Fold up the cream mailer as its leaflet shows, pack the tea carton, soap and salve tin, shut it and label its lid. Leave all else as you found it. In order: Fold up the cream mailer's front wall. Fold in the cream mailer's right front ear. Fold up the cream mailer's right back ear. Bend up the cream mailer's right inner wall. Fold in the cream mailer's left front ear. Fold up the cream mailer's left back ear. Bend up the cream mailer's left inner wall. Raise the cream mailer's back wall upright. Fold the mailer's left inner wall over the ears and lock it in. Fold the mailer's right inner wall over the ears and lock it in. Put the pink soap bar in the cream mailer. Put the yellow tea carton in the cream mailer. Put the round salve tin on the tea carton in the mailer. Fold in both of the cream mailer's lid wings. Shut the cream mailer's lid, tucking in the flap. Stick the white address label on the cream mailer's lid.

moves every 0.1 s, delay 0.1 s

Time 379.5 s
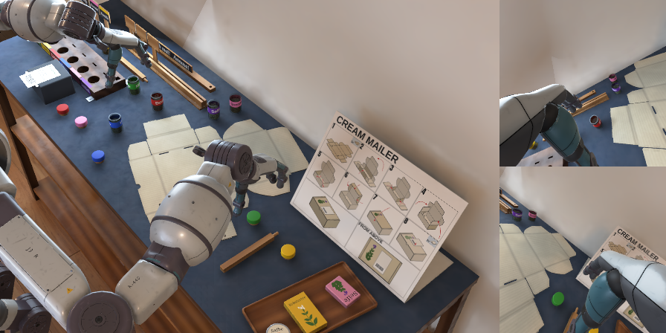C545 R505793515500600500567500574119t521486652i530630654m506630655e434751395 L408779627500600501432501427119t522514652i530370654m506370654e291753663

hold
R500501500 L500501500
Re500496500 Le499498499
R500501500e499492499 L500502500e497495498
R500500500e499487499 Le496491497
Re499485499 Le495490497
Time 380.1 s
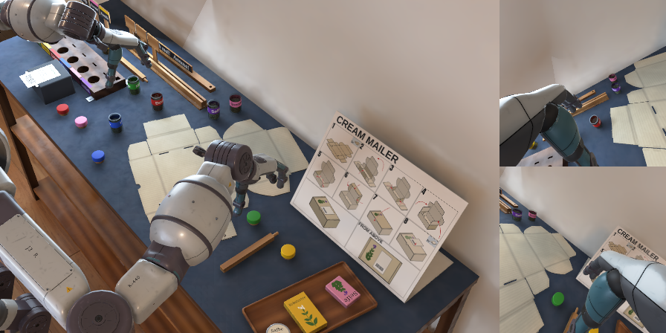C545 R505793515500600500567500574119t521486652i530630654m506630655e434749395 L409779627500600501432501427119t522514652i530370654m506370654e291752662

R500502500e499482499 Le494488496
Re499479499 Le493486495
Re499476500 L500501500e493484494
R500501500e500477500 Le493485494
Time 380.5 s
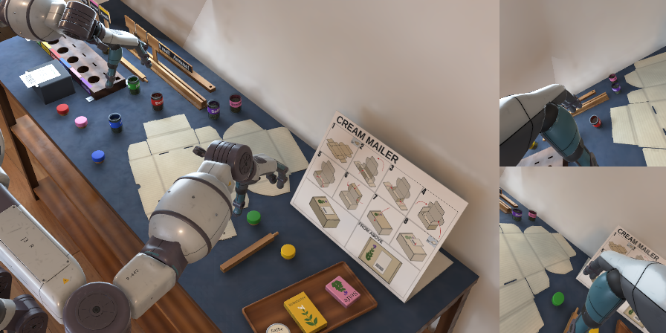C545 R505793515500600500567500574119t521486652i530630654m506630655e434742395 L409779627500600501432501427119t522514652i530370654m506370654e289747661

R500500500e500479500 Le494485495
Re500483500 L499501500e494486495
R500499500e499487501 L499499500e495487495
Re499492501 L500498500e496490496
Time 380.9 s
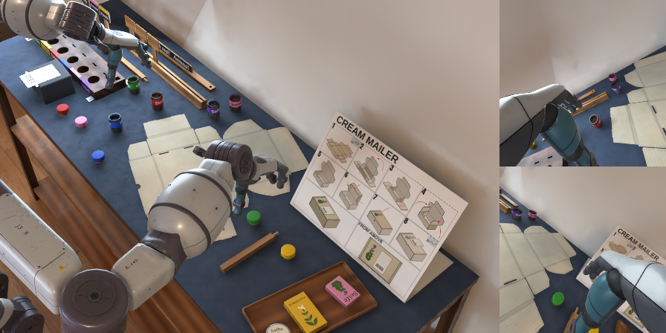C545 R505793515500600500567500574119t521486652i530630654m506630655e434733395 L409780627500600501432501427119t522514652i530370654m506370654e286740659

R500499500 Le498494498
R500500500 L500500500
hold
hold
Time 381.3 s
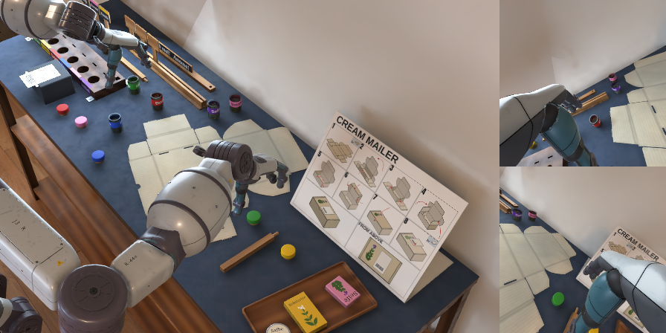C545 R505793515500600500567500574119t521486652i530630654m506630655e434731395 L408780627500600501432500427119t522514652i530370654m506370654e285738658

hold
hold
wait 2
R499500501
R498500503
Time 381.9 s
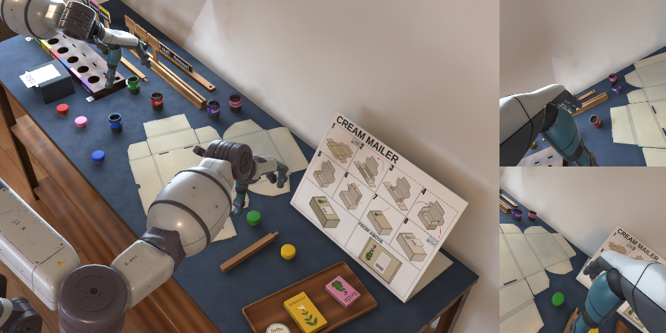C545 R505793515500600500567500574119t521486652i530630654m506630655e434731395 L408779627500600501432501427119t522514652i530370654m506370654e285738658

R497500504500500501500
R497501505
R496501505501501501500
R495501507
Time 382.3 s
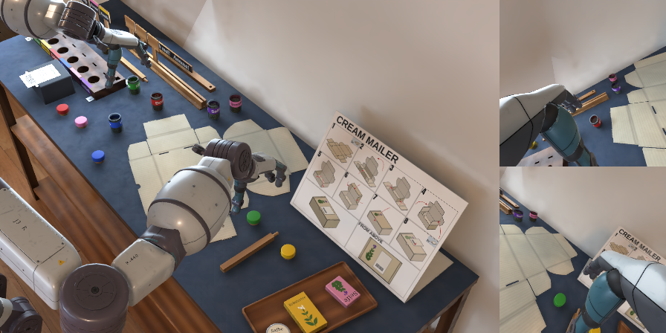C545 R504793517499600500567501574119t521486652i530630654m506630655e434731396 L408779627500600501432501427119t522514652i530370654m506370654e285738658

R494502508501500501500
R493502510501500502500
R492502511501500502500e503503505
R491501512501500502500e503501504
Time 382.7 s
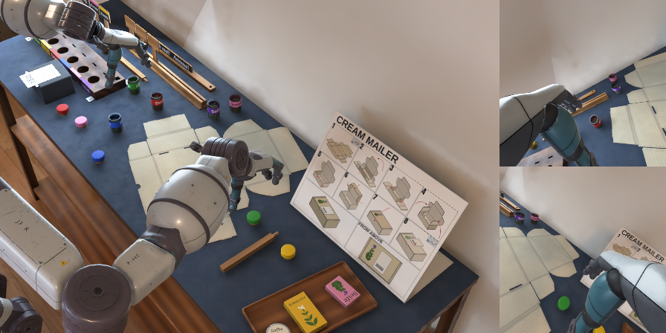C545 R501794520498600501568501573119t521486652i530630654m506630655e435734397 L408779627500600501432501427119t522514652i530370654m506370654e285738658

R490501513501500502500e504502506
R489502514501501502500e504505507
R489501516501501502500e504505507
R489501517501500502500e505505508
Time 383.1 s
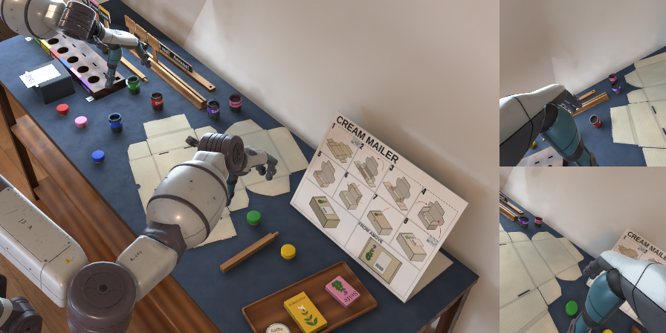C545 R497795525495600502568502573119t521486652i530630654m506630655e436735399 L408779627500600501432501427119t522514652i530370654m506370654e285737658

R488500518502500502500e505505509
R486501518502500502500e505505509
R486499520501500502500e507502510
R485500520501500502500e507504512
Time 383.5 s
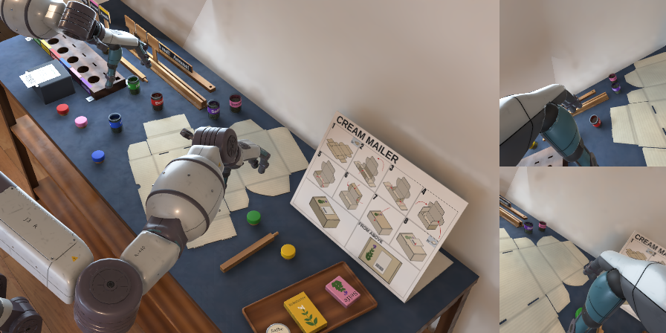C545 R492795532492600504569502573119t521486652i530630654m506630655e438737403 L409779627500600501432501427119t522514652i530370654m506370654e285737658

R485498521501500502500e507504512
R484498522501500502500e507503511
R483498522501499502500e508502513
R483497522501499502500e508501512
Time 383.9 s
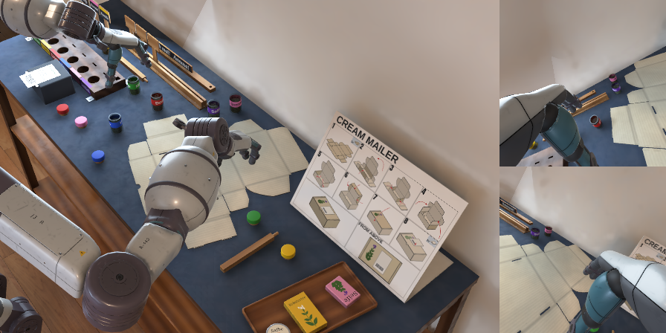C545 R485795541489599505568504573119t521486652i530630654m506630655e441739408 L408779627500600501432501427119t522514652i530370654m506370654e285737658

R483496522e509500514
R483496523501500501500e509500515
R483494523501499501500e509499515
R482494522e510498516
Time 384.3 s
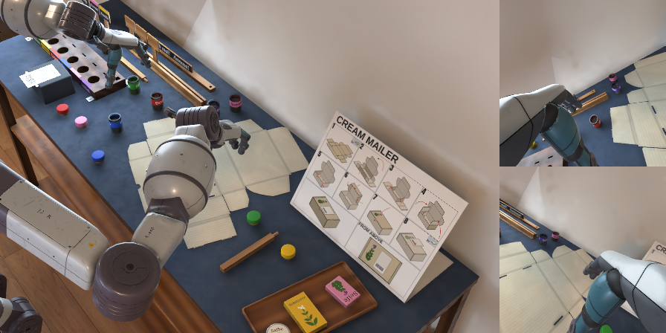C545 R478793550487599506568504573119t521486652i530630654m506630655e445739414 L408779627500600501432501427119t522514652i530370654m506370654e285737658

R482495521500499501500e510497516
R482493521e510496516
R483491520e510494516
R482494519e510494516
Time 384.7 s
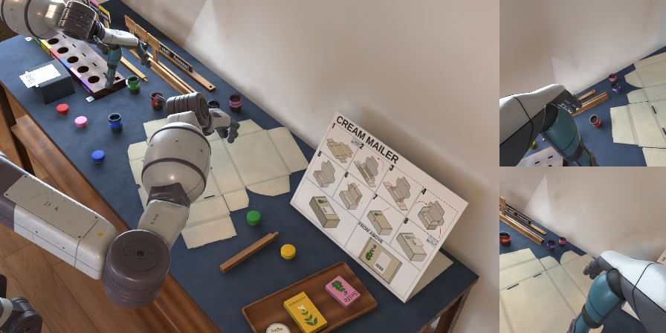C545 R471791559486599506567505574119t521486652i530630654m506630655e448738421 L409779627500600501432501427119t522514652i530370654m506370654e285737658

R483493518500499500500e509493516
R484492517e509491516
R485492516499499499500e509490516
R485492515e509490516
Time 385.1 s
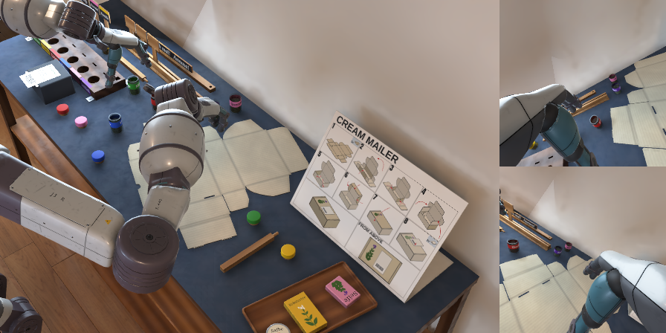C545 R464788566486599506566505575119t521486652i530630654m506630655e452735427 L409779627500600501432501427119t522514652i530370654m506370654e285737658

R486491514499499499500e509489515
R487493512499500499500e508489514
R488492511499500498500e508488513
R488491510e507487512
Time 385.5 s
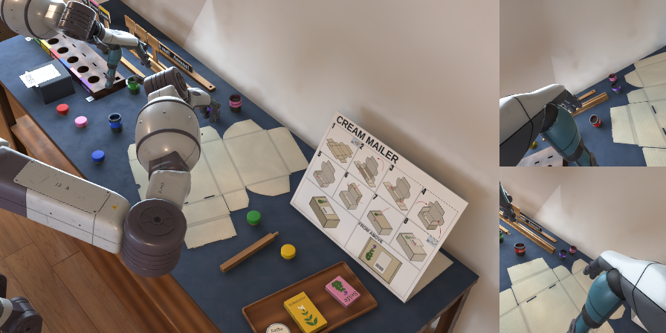C545 R458785572488599504566505575119t521486652i530630654m506630655e456731434 L408779627500600501432501427119t522514652i530370654m506370654e285738658

R489493509499500498500e507488512
R491492508499500498500e506487512
R491493507499500498500e506486511
R492494506499500498500e505486510
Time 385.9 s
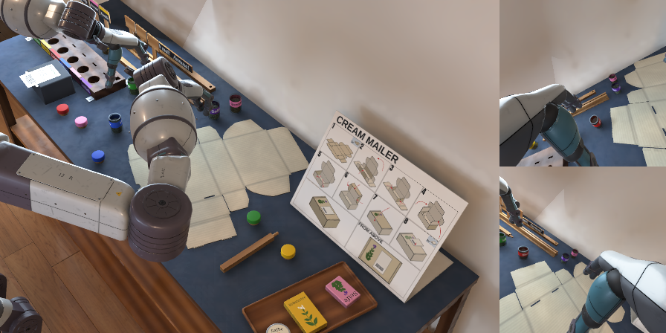C545 R454782575491600503566504575119t521486652i530630654m506630655e459726439 L408779627500600501432501427119t522514652i530370654m506370654e285737658

R493494505499500498500e505486509
R494493504499500498500e504487508
R494495503499501498500e504488508
R496494503499501498500e503489507
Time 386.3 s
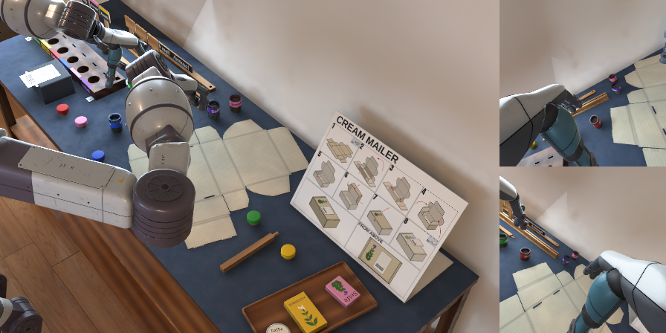C545 R451779577494600502566503575119t521486652i530630654m506630655e460720442 L408779627500600501432501427119t522514652i530370654m506370654e285738658

R496495502499501498500e503489506
R497495502500500498500e502490505
R497497501500500498500e502490504
R498496501499500498500e502491504
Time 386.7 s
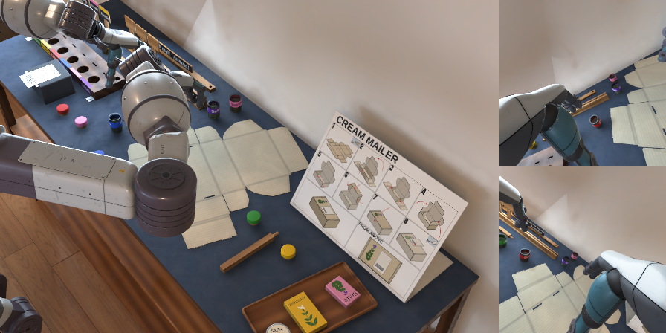C545 R449777578497600501567501574119t521486652i530630654m506630655e462716445 L408779627500600501432501427119t522514652i530370654m506370654e285738658

R498497501e501494506
R499497501499501499500e501494504
R499498500500501499500e501494502
Re501494500
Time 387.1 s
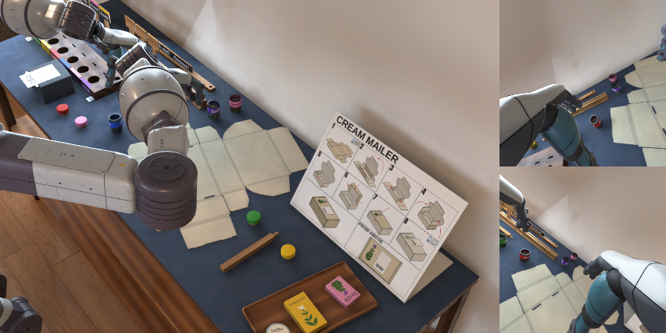C545 R449776578499600500568501574119t521486652i530630654m506630655e462713447 L408779627500600501432501427119t522514652i530370654m506370654e285737658

R499500500
hold
hold
R500500500
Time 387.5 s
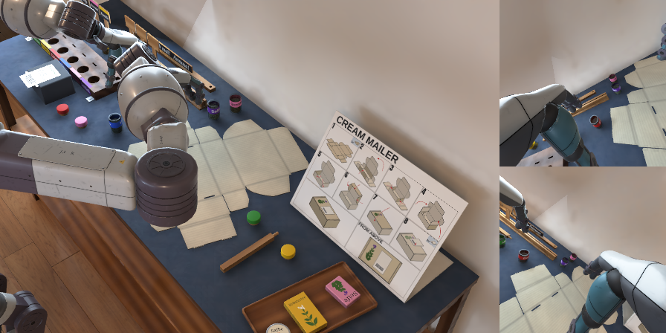C545 R448775579500600500568500573119t521486652i530630654m506630655e462711447 L408779627500600501432501427119t522514652i530370654m506370654e285737658

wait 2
B500500499
B498501492
B495504478
B491507462
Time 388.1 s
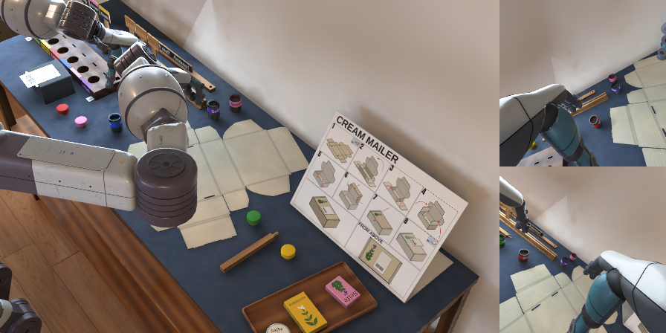C545 R449775578500600500568500573119t521486652i530630654m506630655e462711446 L409779627500600501431501427119t522514652i530370654m506370654e286738658

B488509447
B485510436
B483512428
B483513424
